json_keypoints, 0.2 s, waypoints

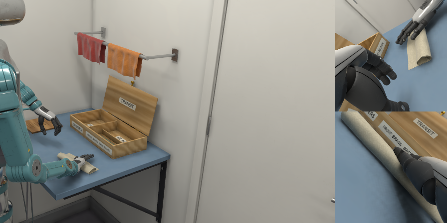R 382 46 761, 30 29 -91, 67 62 42, 29, tips 56 104 74, 27 144 97, 5 154 102. L 297 283 888, 11 -9 -99, -77 62 -14, 44, tips 15 -17 124, 21 -76 126, 4 -77 125. Base. Camera -52 -1382 1675, 49 80 -36, 87 -49 9
{"right": {"points": [345.3, 11.1, 870.2, 365.2, 30.5, 750.9, 398.1, 61.0, 771.5], "thumb": [56.5, 104.2, 73.5], "index": [26.9, 143.5, 96.8], "middle": [4.6, 153.5, 101.5]}, "left": {"points": [283.8, 293.3, 1006.7, 272.4, 302.7, 883.4, 321.9, 262.8, 892.5], "thumb": [14.9, -17.3, 124.4], "index": [21.0, -76.5, 125.6], "middle": [3.9, -76.6, 125.3]}, "base": [0.0, 0.0, 0.000]}

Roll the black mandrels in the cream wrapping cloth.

{"right": {"points": [354.8, 14.8, 866.5, 374.2, 32.3, 746.7, 408.2, 63.9, 767.6], "thumb": [55.4, 103.2, 76.5], "index": [26.6, 143.6, 96.3], "middle": [4.8, 153.0, 101.4]}, "left": {"points": [284.2, 293.4, 1006.5, 272.6, 302.9, 883.2, 322.5, 262.7, 892.3], "thumb": [14.9, -17.3, 124.7], "index": [20.9, -76.9, 125.6], "middle": [4.0, -77.0, 125.1]}, "base": [0.0, 0.0, -0.001]}
